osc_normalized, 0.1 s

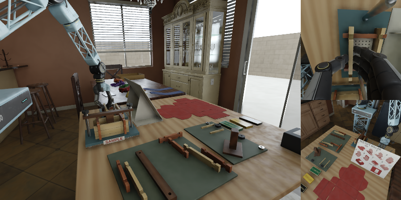R 511 534 88, 6 1 -100, 100 -4 6, 8, tips 0 -17 176, 30 13 179, 0 14 178, -30 15 178. Base. Camera 411 -574 439, 37 88 -29, 92 -40 -4

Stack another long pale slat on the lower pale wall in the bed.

[-0.001, 0.000, -0.012, 0.000, 0.000, 0.000, 1.00, 0.000, 0.000, 0.000, 0.000, 0.000, 0.000, 0.000, 0.000, 0.000, 0.000, 0.000, 0.000, 0.000, 0.000, 0.000]
